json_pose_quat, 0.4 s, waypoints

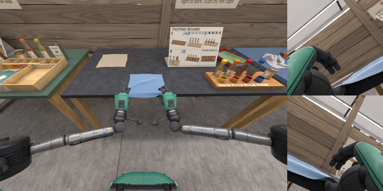R 571 -107 23, 89 19 -41, 42 0 91, 31, tips 15 22 124, 24 68 126, 6 69 125, -10 40 66, -22 39 60. L 570 96 22, 91 -4 -42, -42 0 -91, 31, tips 15 -23 124, 24 -69 125, 6 -69 125, -10 -40 66, -21 -39 59. Base. Head 0 38. Camera 153 0 448, 68 0 -73, 0 -100 0
{"right": {"position": [0.571, -0.107, 0.023], "rotation": [0.321, 0.559, 0.628, 0.436], "gripper": 0.031, "thumb": [0.015, 0.022, 0.124], "index": [0.024, 0.068, 0.126], "middle": [0.006, 0.069, 0.125], "ring": [-0.010, 0.040, 0.066], "little": [-0.022, 0.039, 0.060]}, "left": {"position": [0.570, 0.096, 0.022], "rotation": [0.368, -0.588, 0.602, -0.396], "gripper": 0.031, "thumb": [0.015, -0.023, 0.124], "index": [0.024, -0.069, 0.125], "middle": [0.006, -0.069, 0.125], "ring": [-0.010, -0.040, 0.066], "little": [-0.021, -0.039, 0.059]}, "base": [0.000, 0.000, 0.000], "head": [0.001, 0.665]}

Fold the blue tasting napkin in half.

{"right": {"position": [0.571, -0.106, 0.019], "gripper": 0.017, "thumb": [0.015, 0.028, 0.124], "index": [0.024, 0.058, 0.126], "middle": [0.006, 0.061, 0.125], "ring": [-0.010, 0.040, 0.067], "little": [-0.021, 0.039, 0.060]}, "left": {"position": [0.570, 0.097, 0.018], "gripper": 0.018, "thumb": [0.015, -0.029, 0.124], "index": [0.024, -0.061, 0.125], "middle": [0.006, -0.061, 0.125], "little": [-0.022, -0.039, 0.059]}}
